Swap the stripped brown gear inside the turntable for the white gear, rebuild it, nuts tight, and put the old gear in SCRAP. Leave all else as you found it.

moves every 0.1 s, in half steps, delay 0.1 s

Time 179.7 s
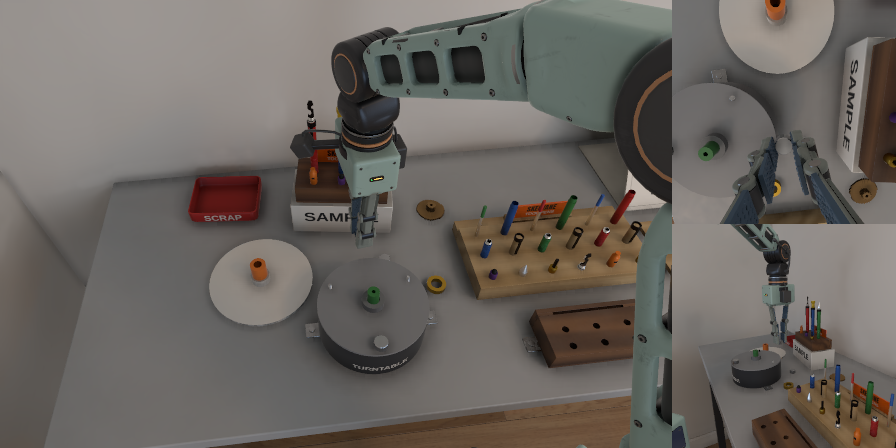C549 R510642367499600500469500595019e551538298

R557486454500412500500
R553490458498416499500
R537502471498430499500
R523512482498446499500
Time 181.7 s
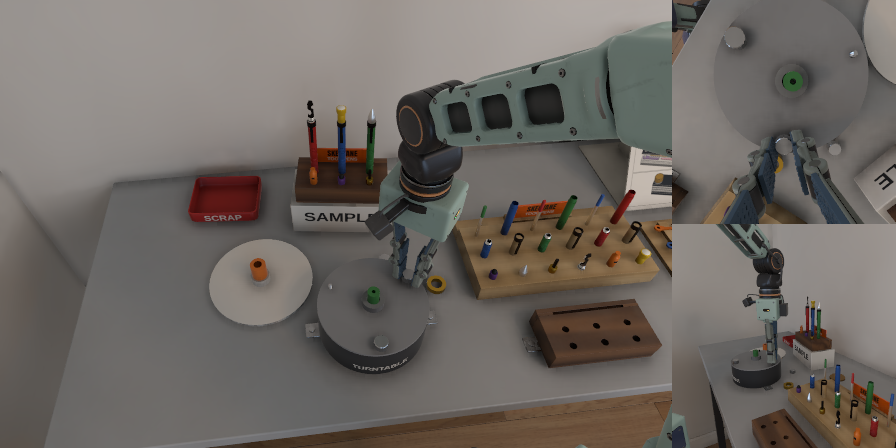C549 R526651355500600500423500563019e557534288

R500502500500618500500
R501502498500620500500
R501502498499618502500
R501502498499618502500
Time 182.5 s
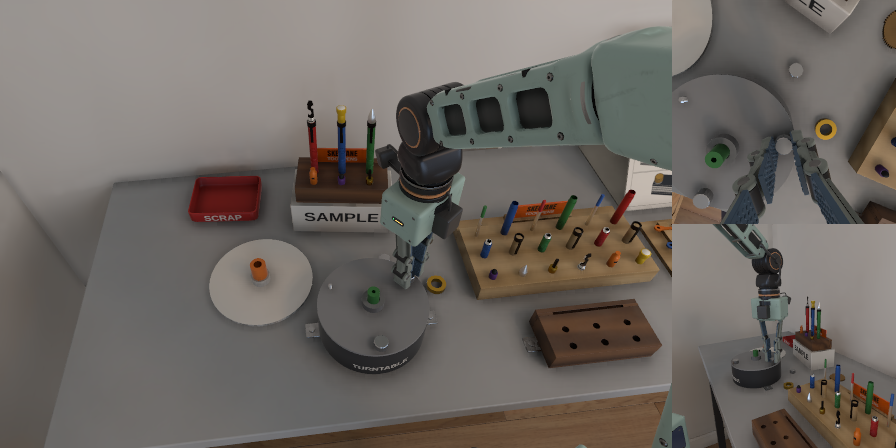C549 R525651355500600500585500552019e553534286

R501502498499618502500
R501502498499618502500
R501500498499620502500
R501500498499618502500
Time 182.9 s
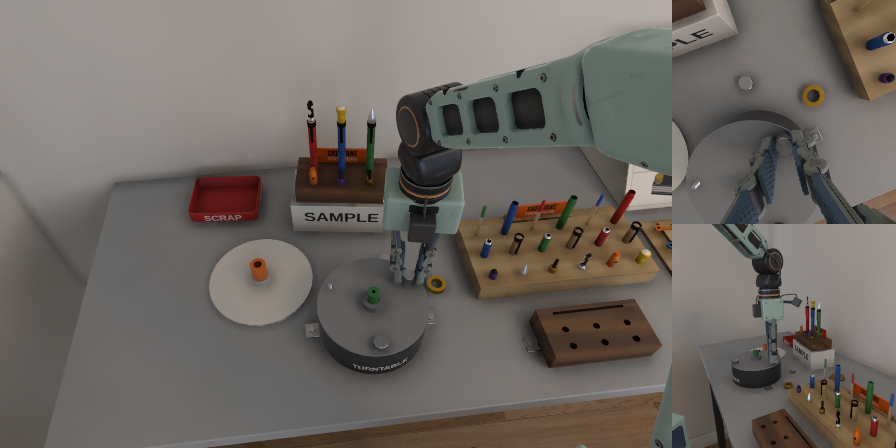C549 R525651355500600501594500466019e552534285

R501498498499620502500
R501498498500618500500
R501496498500618500500
R501496498499618502500
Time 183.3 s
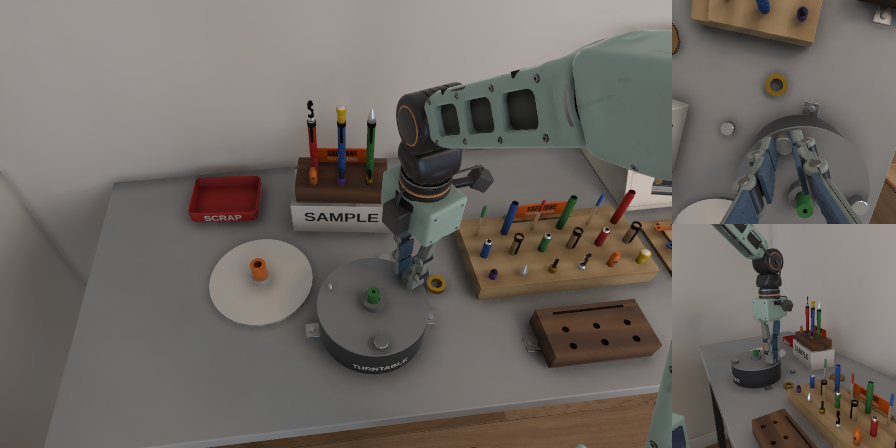C549 R525651355500600500532500405019e550534285

R501494498499618502500
R501494498500610500500
R501494498500570500500
hold
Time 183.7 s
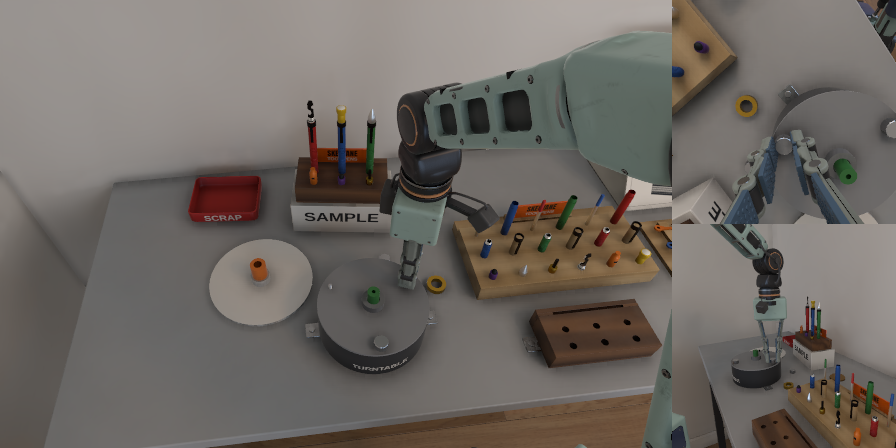C549 R525651355500600500459500409019e549534284

hold
R501494498500500500500
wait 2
R501500498500500500500
hold
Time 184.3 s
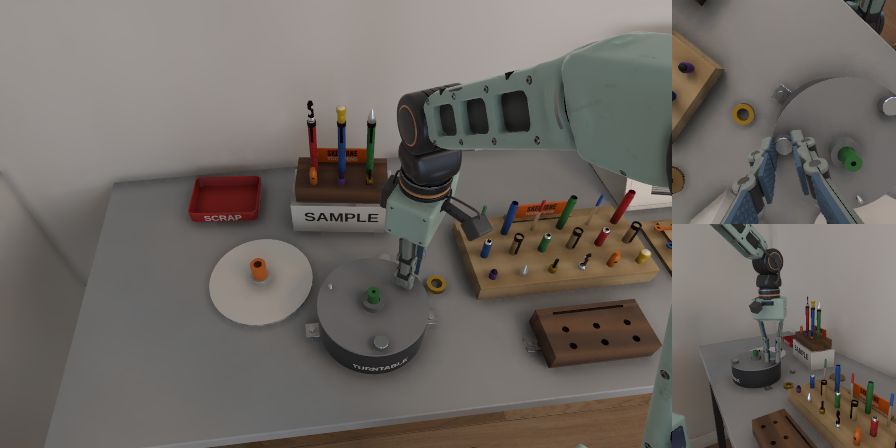C549 R525651355500600500448500414019e548534284

hold
hold
R500500500500500500500
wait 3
R500500500500498500510
R500496500500494500509
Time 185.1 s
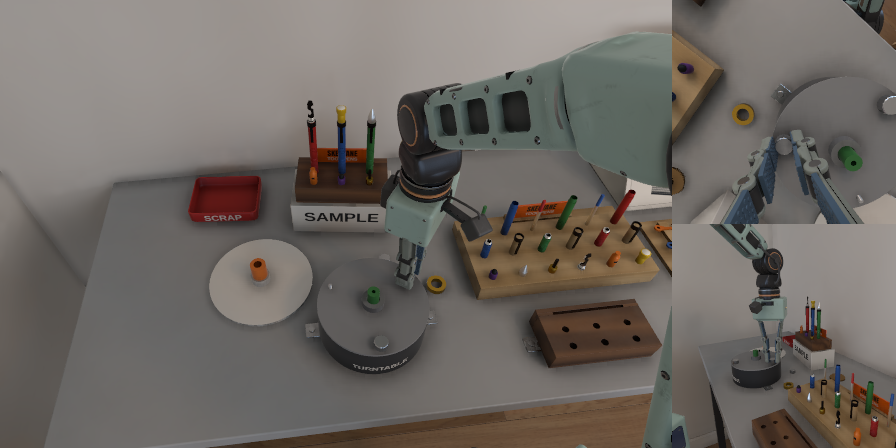C549 R525651355500600500448500415019e548534284

R500494500498484499500
R500496500500444500500
R500500500500404500500
R500500500500384500500
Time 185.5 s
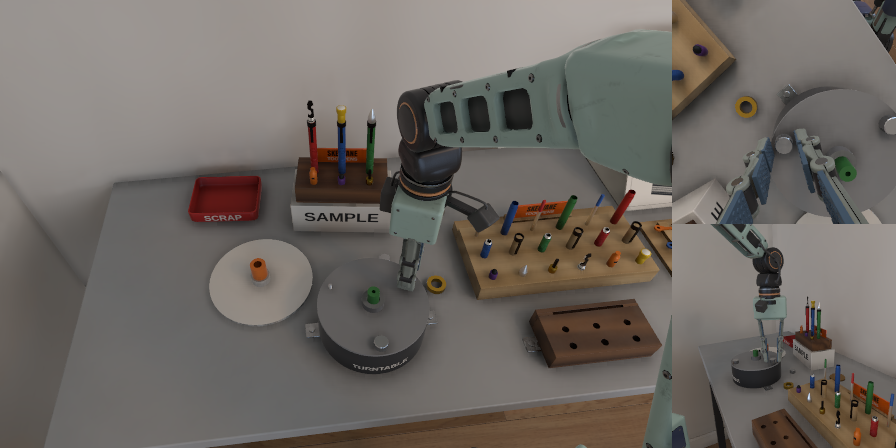C549 R525650355500600500475500403028e549534284

R500500500501382498500
R500500500501384498500
R500500500500384500500
R500500500500382500500
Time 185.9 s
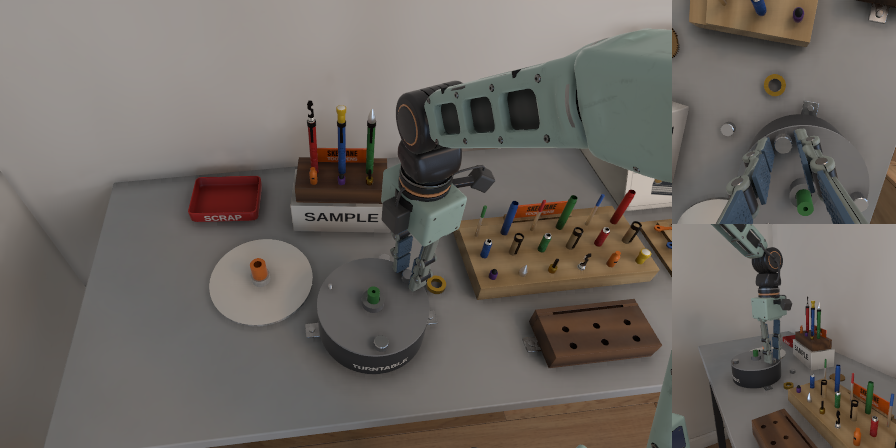C549 R525650355500600500559500420028e550534285

R500500500500382500500
R500500500500384500500
R500502500500384500500
R500500500500384500500
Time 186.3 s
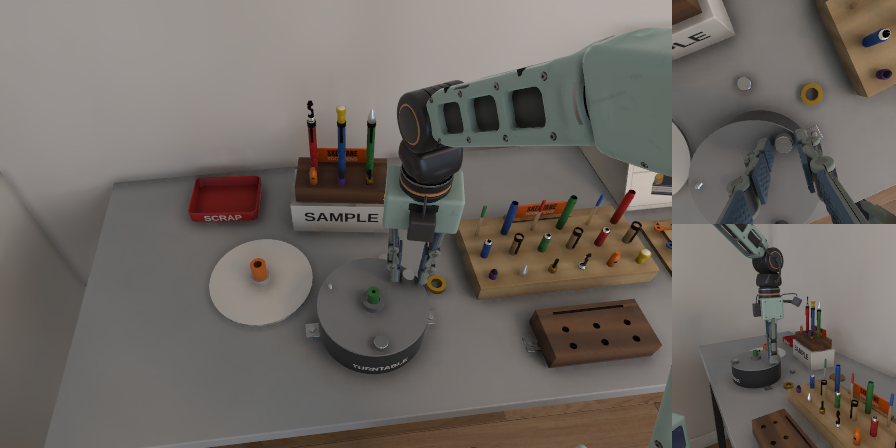C549 R526650355500600500600500495028e552533285

R500500500501382498500
R500500500501382498500
R500500500500384500500
R500500500500380500500
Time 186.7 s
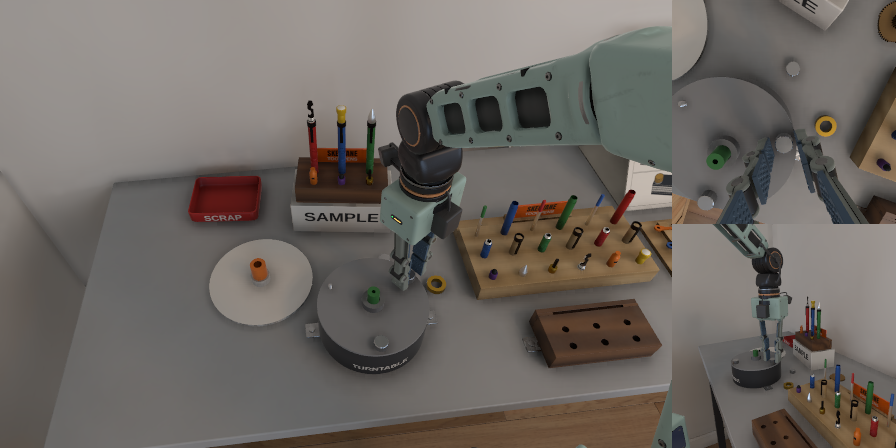C549 R526650355500600500559500581028e554533286

R500502500500380500500
R500500500500382500500
R500500500501384498500
R500500500501382498500
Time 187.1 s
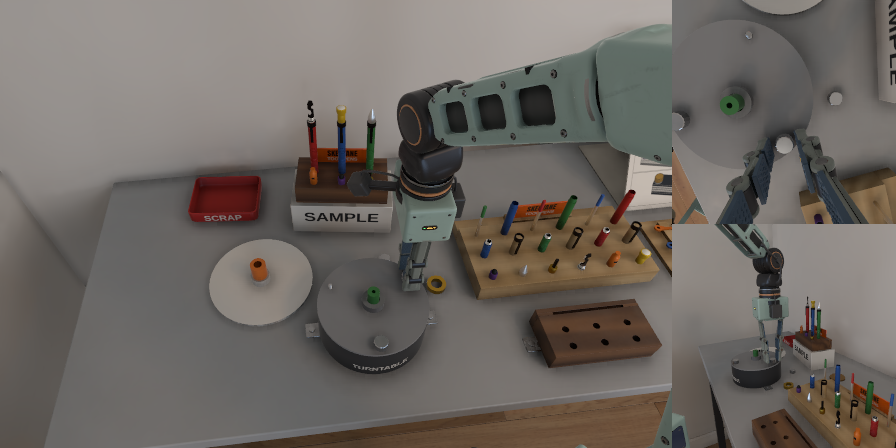C549 R526651355500600500484500599028e555534287

R500500500500382500500
R500502500500384500500
R500502500500390500487
R500500500500430500500
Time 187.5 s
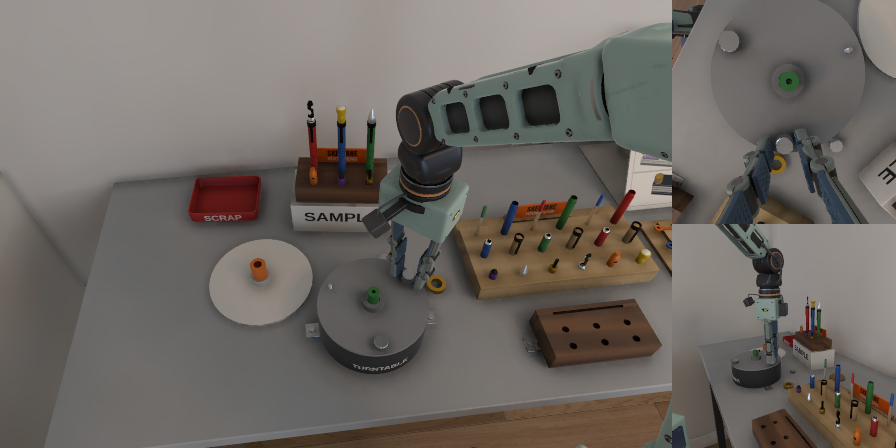C549 R526651355500600500414500550028e556534288

hold
hold
R500498500500508500500
R500498500500550500495
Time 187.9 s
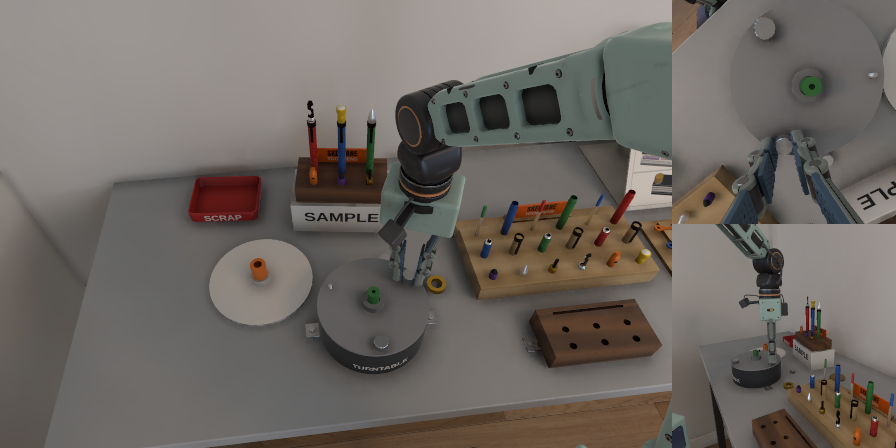C549 R526651355500600500406500533019e557534288

R500500500500594500500
R500500500500614500500
R500500500500620500500
R501500498500618500500
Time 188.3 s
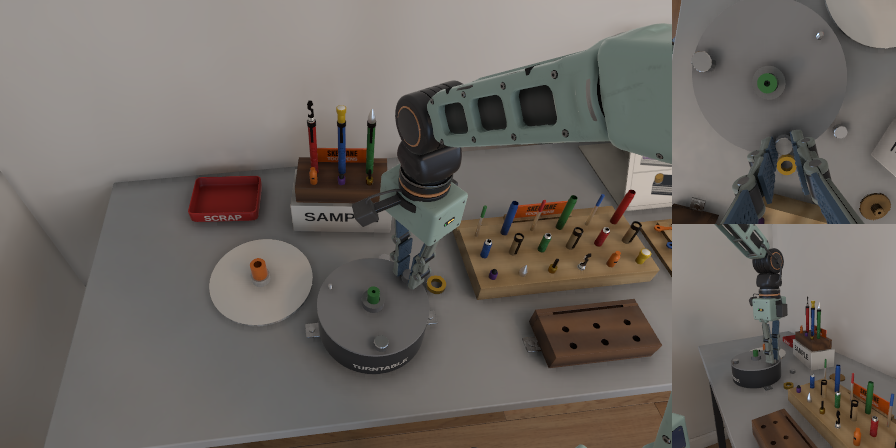C549 R525651355500600500449500586019e556534287

R501500498500616500500
R501500498499620502500
R501500498499618502500
R501500498500620500500
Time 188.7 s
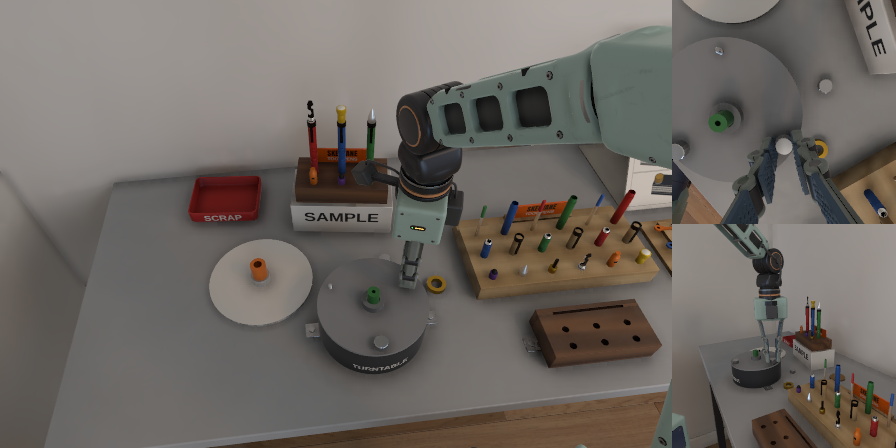C549 R525651355499600500535500594019e554534287

R501500498498616499500
R501500498497618500500
R501500498499620502500
R501500498500618500500
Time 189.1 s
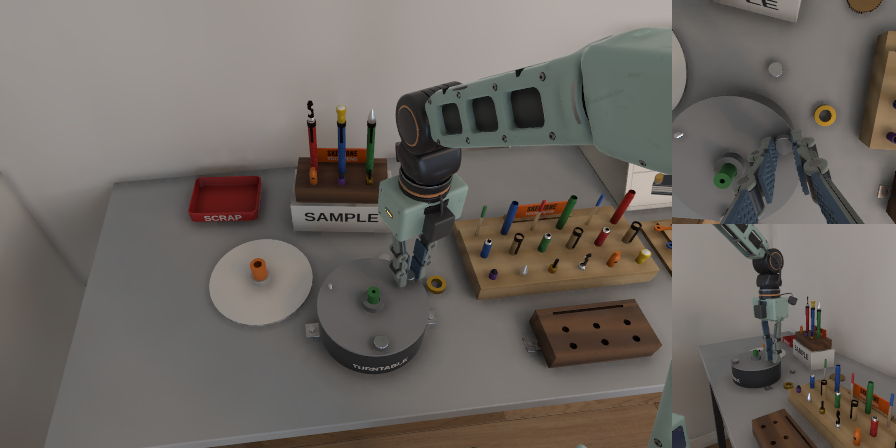C549 R525651355500600500598500520019e552534286

R501500498500616500500
R501500498499618502500
R501500498499618502500
R501500498499620502500
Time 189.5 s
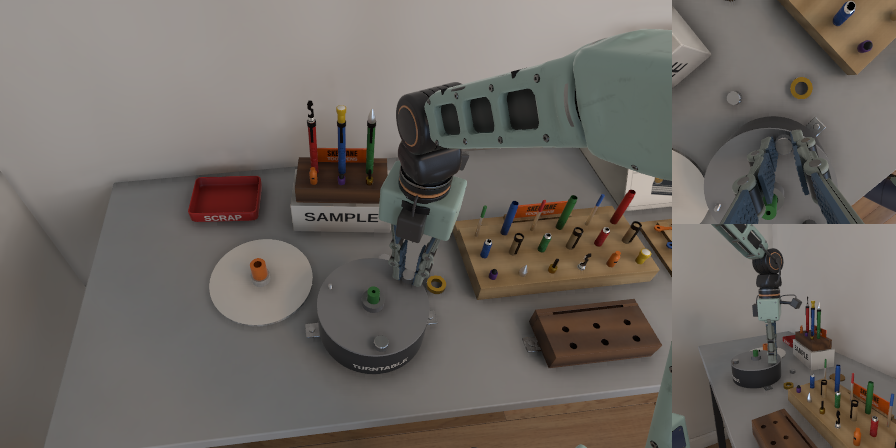C549 R525651355500600500578500438019e550534285

R501500498500620500500
R501500498500620500500
R501500498500620500500
R500500500500618500500
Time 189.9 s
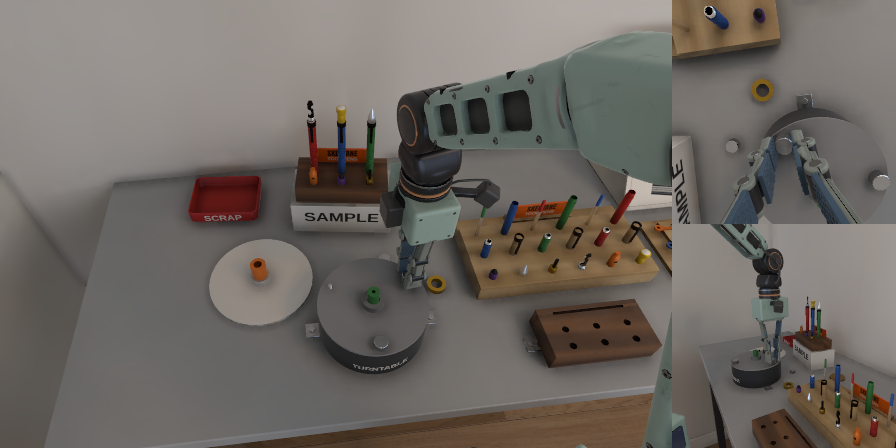C549 R525651355500600500511500401019e549534284

R500500500500610500510e499500502
R500500500500564500508
R500500500500510500500
R498500499500448500500
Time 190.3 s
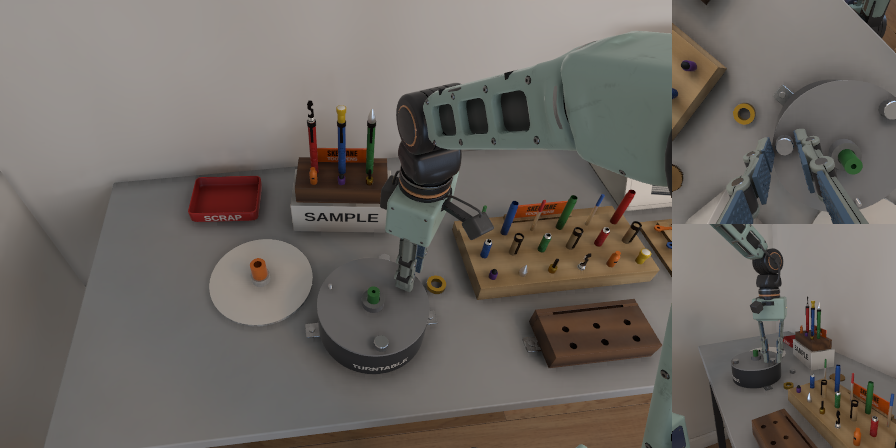C549 R526651355500600500451500413027e548534284

R500500500500404500500
R500500500500388500500
R500500500500384500500
R500500500500380500500
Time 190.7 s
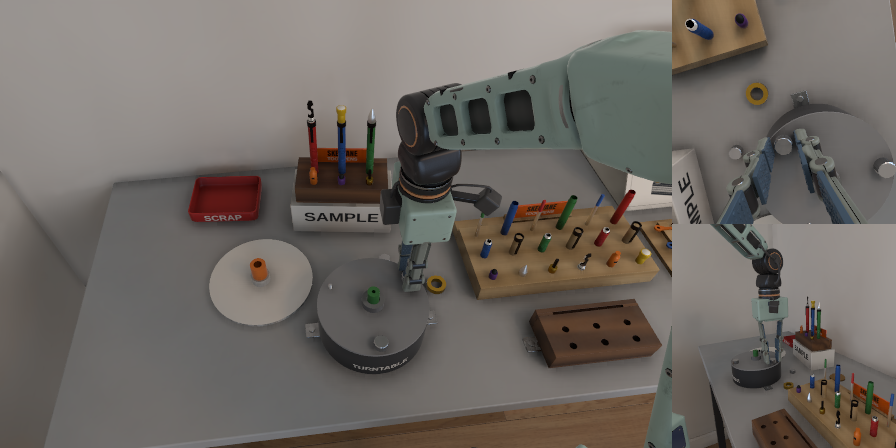C549 R526651355500600500519500402027e549534285

R500500500500384500500
R500500500500382500500
R500500500500384500500
R500500500501384498500
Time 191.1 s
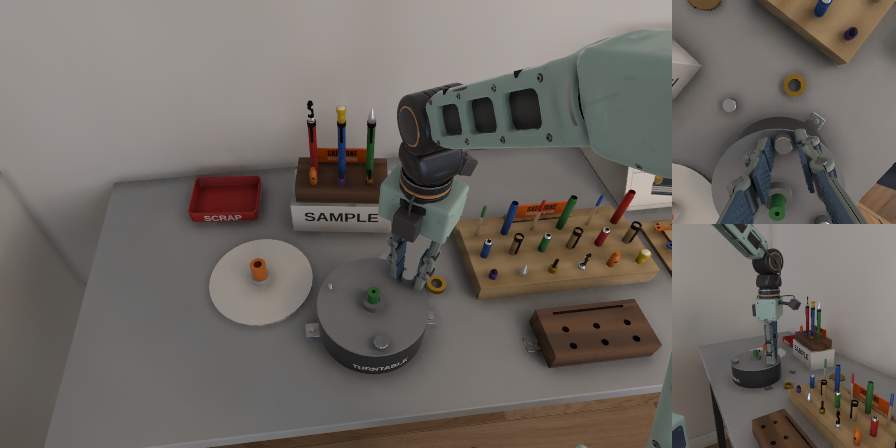C549 R526651355500600500588500453027e551534285

R500500500501384498500
R500500500500382500500
R500500500500384500500
R500500500500382500500
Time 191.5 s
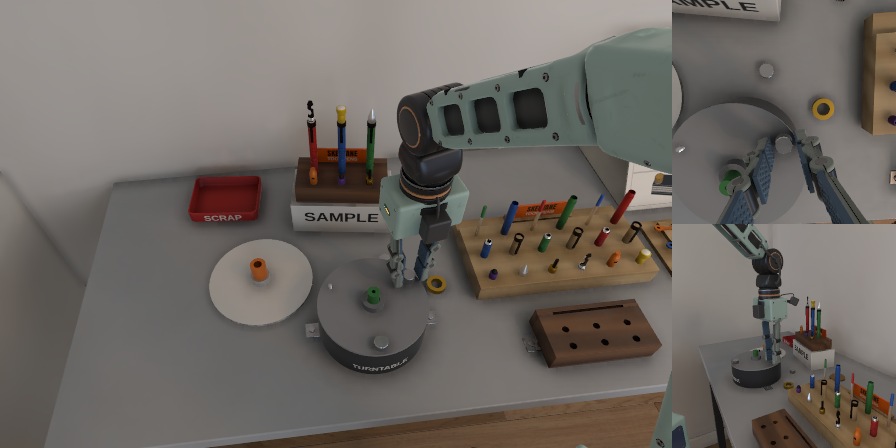C549 R526651355500600500592500538027e553533286

R500500500500382500500
R500500500501382498500
R500500500501384498500
R500500500500384500500
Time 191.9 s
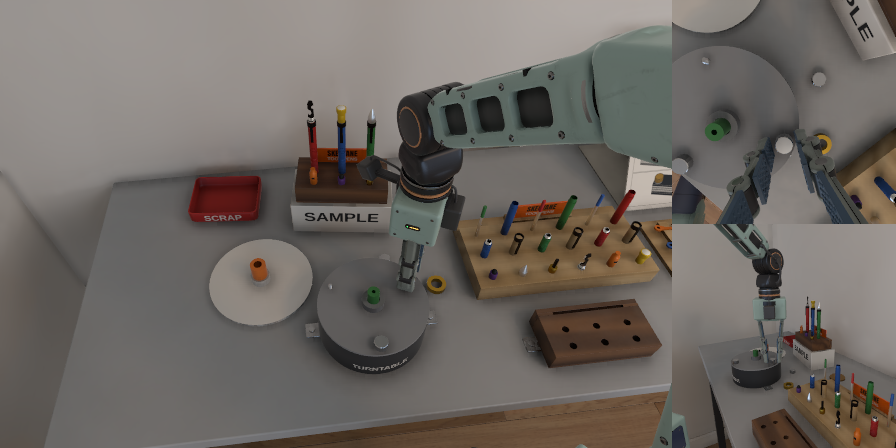C549 R525651355500600500528500596027e554533287

R500500500500382500500
R500500500500384500500
R500500500501382498500
R500500500501384498500
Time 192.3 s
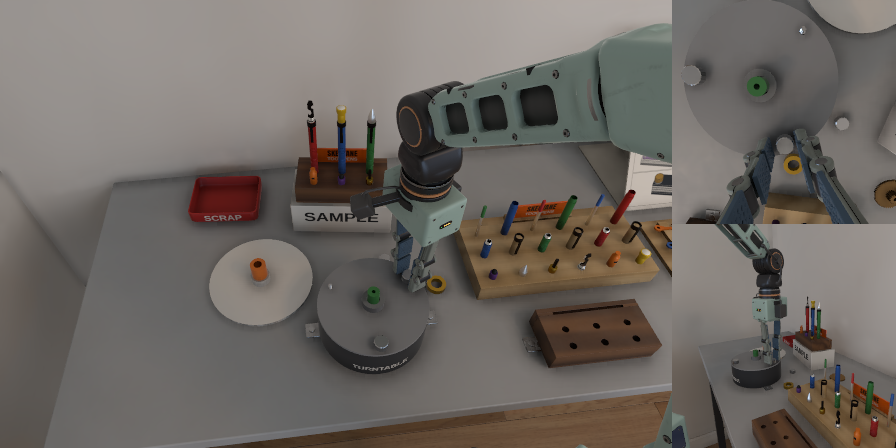C549 R526651355500600500443500582027e556534288

R500500500500390500500
R500500500500432500500
R500500500500478500500
hold
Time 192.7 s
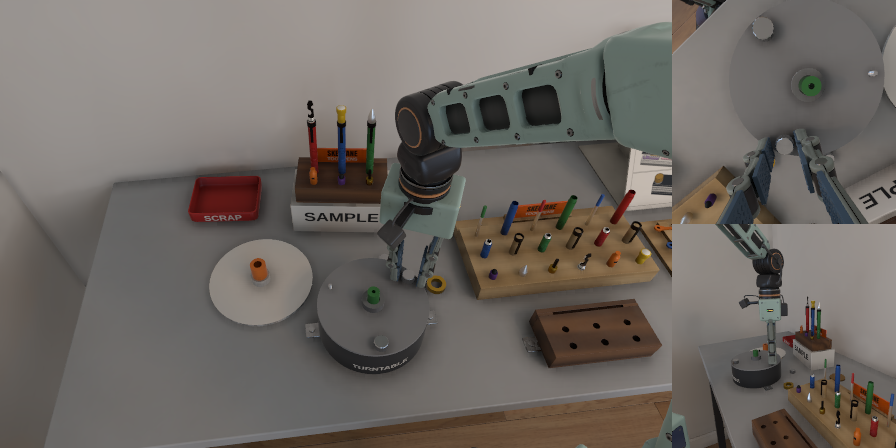C549 R526651355500600500405500532027e557534288

hold
R500500500500500500488
hold
hold
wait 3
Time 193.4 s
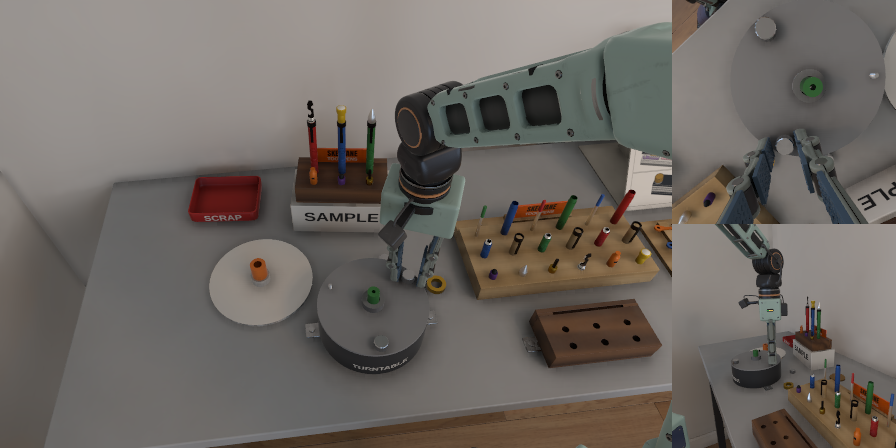C549 R526651355500600500405500532022e557534288

hold
hold
R500500500500508500495
R500500500500550500500
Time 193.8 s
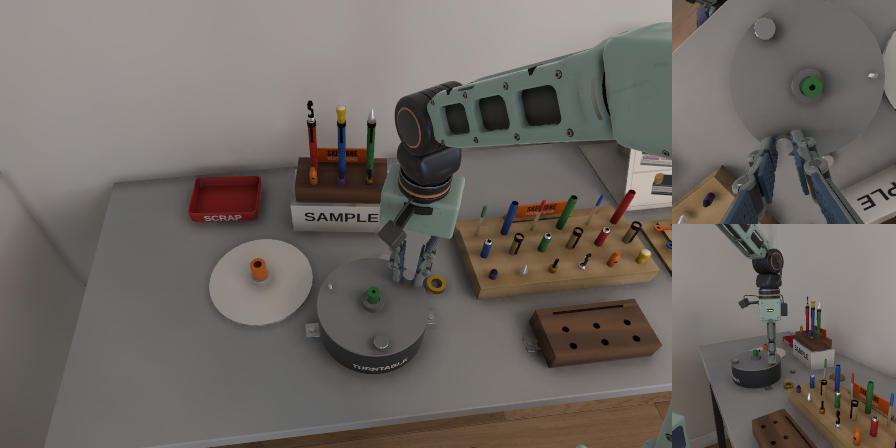C549 R525651355500600500405500533019e557534288

R500500500500596500500
R500500500500614500500
R500500500499616502500
R503500500499616502500
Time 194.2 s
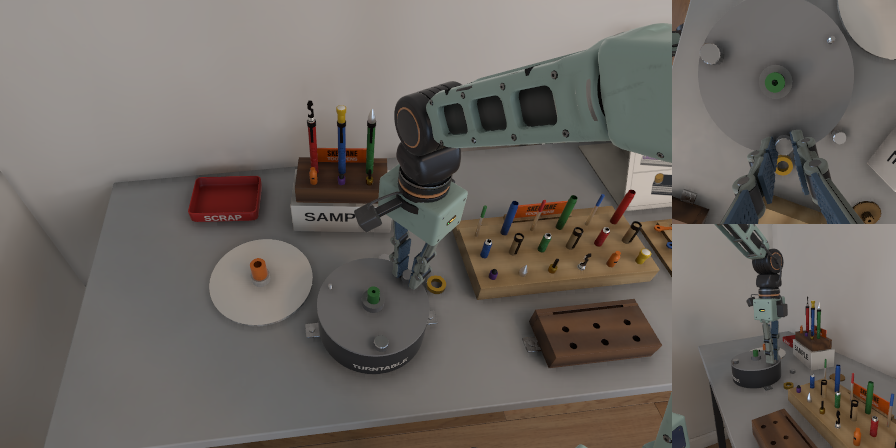C549 R525651355500600500449500586019e555534288

R501500498500618500500
R501500498500620500500
R501500498500616500500
R501500498498618499500
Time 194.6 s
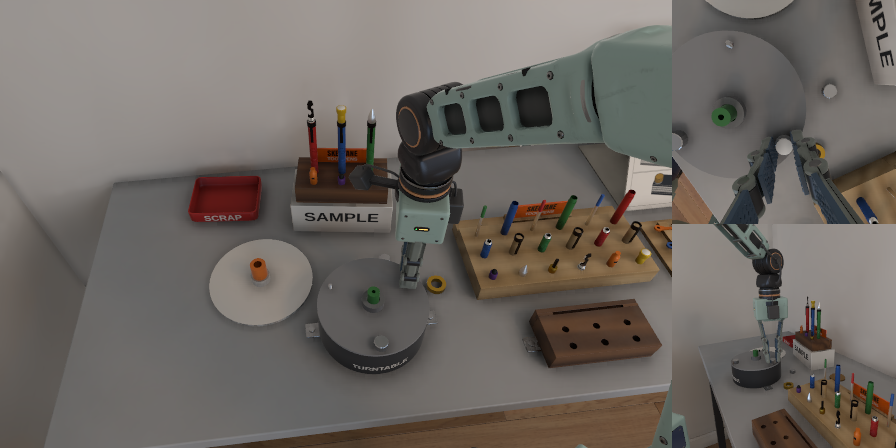C549 R525651355500600500524500597019e554533287

R501500498497618500500
R501500498499618502500
R501500498499618502500
R501500498497618500500
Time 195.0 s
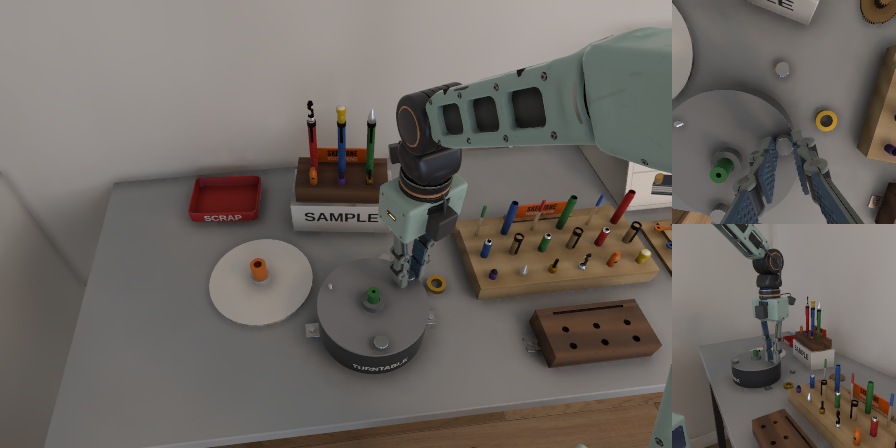C549 R525651355500600501591500542019e552534286

R501500498497618500500
R500500497500618500500
R500500497500620500500
R500500497500616500500
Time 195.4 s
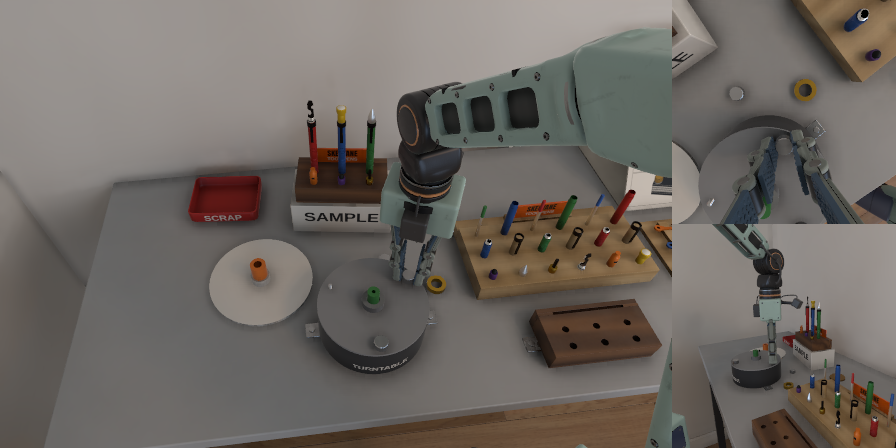C549 R526651355500600500589500455019e551534285

R500500497499620502500
R500500497499618502500
R500500497500616500500
R498500499500616500500
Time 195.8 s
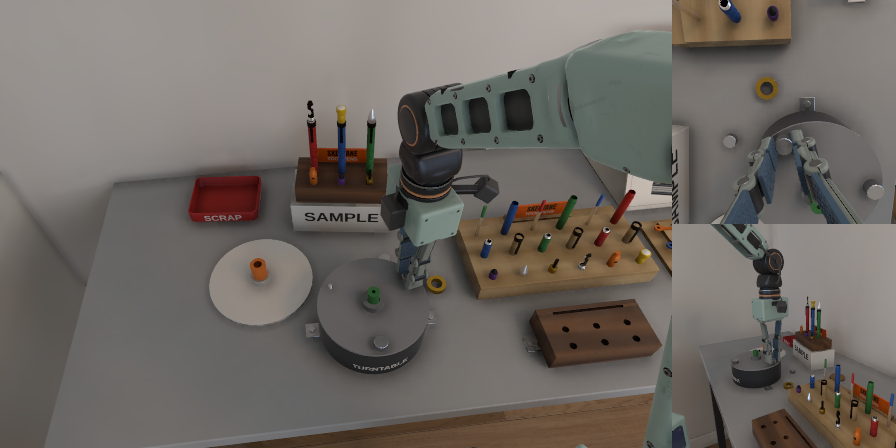C549 R526651355500600500521500402019e549534285

R500500500500610500510
R500500500500566500508
R500500500500512500500
R500500500500452500500
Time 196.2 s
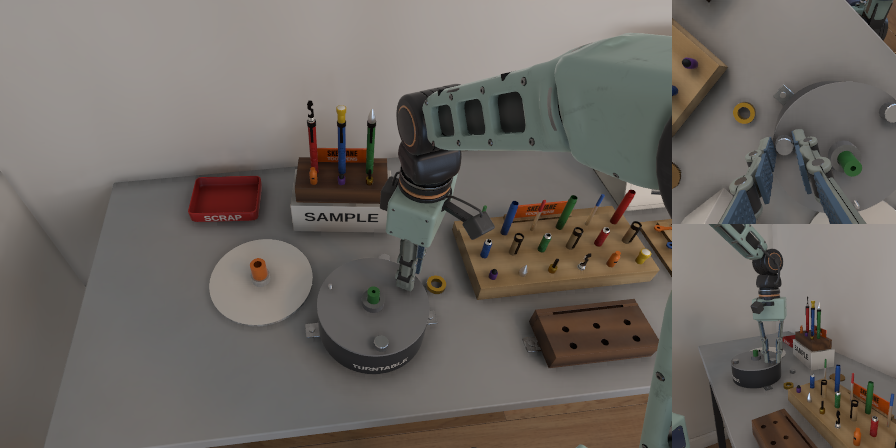C549 R526651355500600500451500413027e547534284

R500500500500406500500
R500500500500388500500
R500500500500388500500
R500500500500386500500
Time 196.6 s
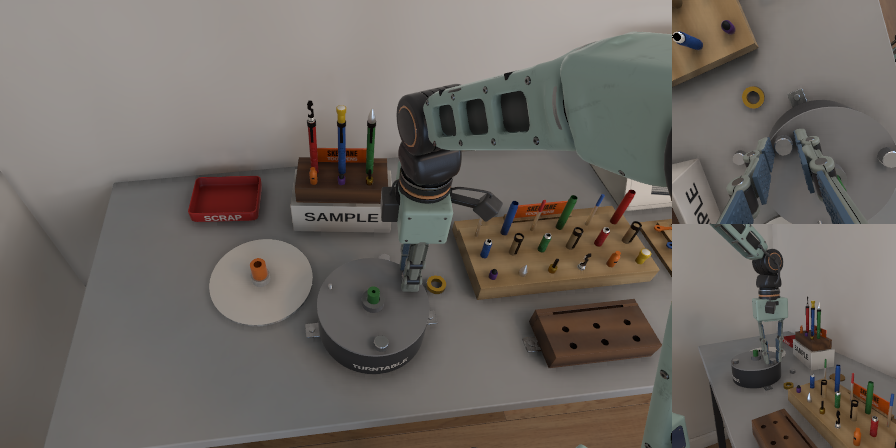C549 R526651355500600500506500400027e548534284

R500500500500386500500
R500500500500386500500
R500500500500386500500
R500500500500386500500
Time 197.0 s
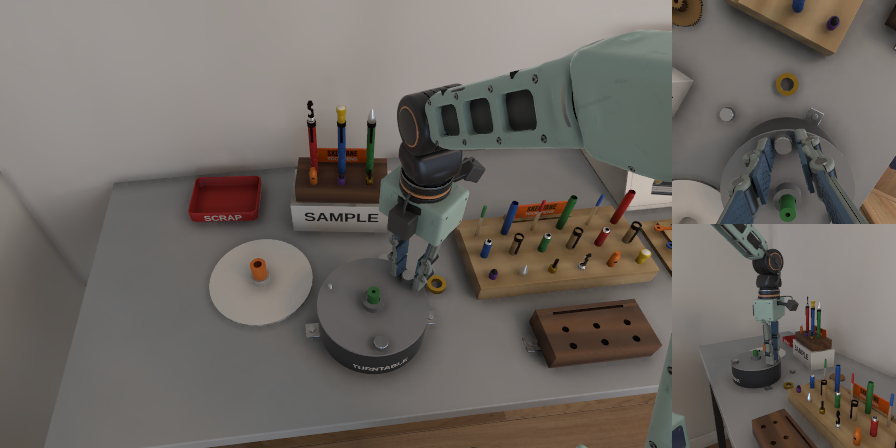C549 R526651355500600500579500439027e550534285

R500500500501388498500
R500500500501386498500
R500500500500384500500
R500500500500386500500
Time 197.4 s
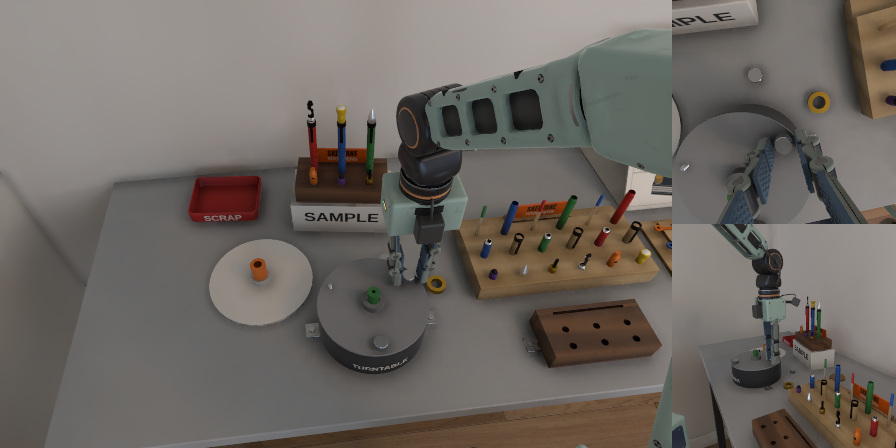C549 R526651355500600500595500531027e552534286

R500500500500388500500
R500500500500386500500
R500500500500388500500
R500500500501388498500
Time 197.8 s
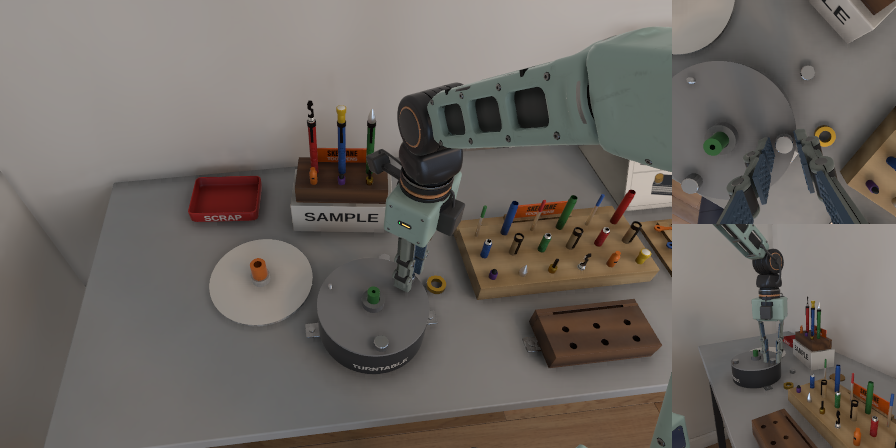C549 R526651355500600500548500588027e553534286

R500500500501386498500
R500500500500388500500
R500500500500386500500
R500500500500386500500
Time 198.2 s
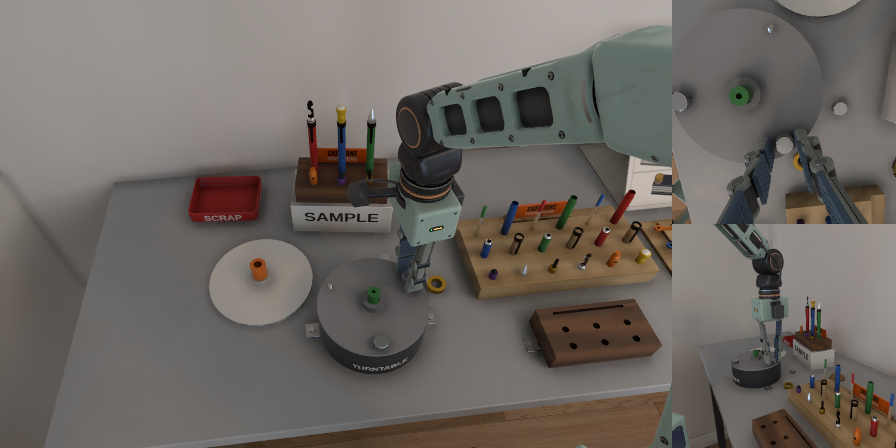C549 R526651355500600500466500594027e555534287

R498500499500388500500
R499500502502388501500
R500500500502394501473
R500500500500434500500
